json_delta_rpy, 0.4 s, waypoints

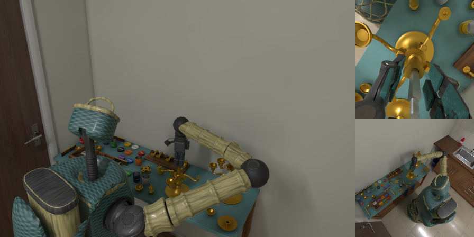R 572 -23 214, 0 1 -100, 84 54 0, 42. Camera -463 -869 1174, 68 57 -46, 66 -75 4

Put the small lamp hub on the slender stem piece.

{"arm": {"position": {"x": -23.0, "y": 39.8, "z": 20.5}, "rotation": {"roll": 0.1, "pitch": 0.1, "yaw": -9.8}, "grip": 0.64}}
